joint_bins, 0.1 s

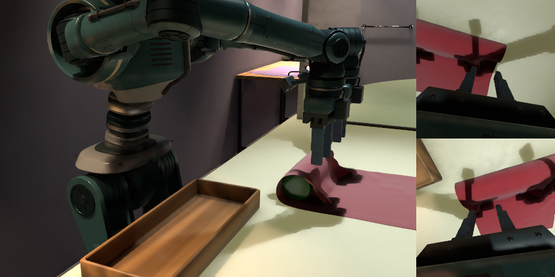R joints 103 22 -112 82 -75 76 -122, 521 -100 92, 0 0 -100, 4 100 0, 45. L joints 82 21 -80 81 82 -96 60, 517 78 91, 0 0 -100, -3 100 0, 39. Torso joints 483. Base. Camera 720 -952 363, -45 85 -27, 88 47 0

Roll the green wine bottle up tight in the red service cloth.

129 123 128 123 133 132 152 126 128 142 131 141 130 125 128 91 128 128 128 128
